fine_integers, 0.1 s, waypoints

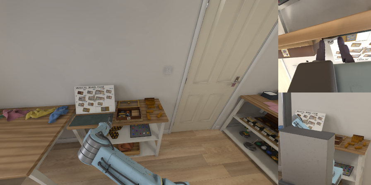R 666 390 817, 83 -10 -55, 12 99 1, 31. Base. Camera 29 176 1535, 85 -8 -52, -10 -100 0
66608,39001,81722,1405,21550,-609,3062,0,0,0

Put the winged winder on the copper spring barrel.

66708,39003,83324,1983,21510,-434,2157,-1,42,0
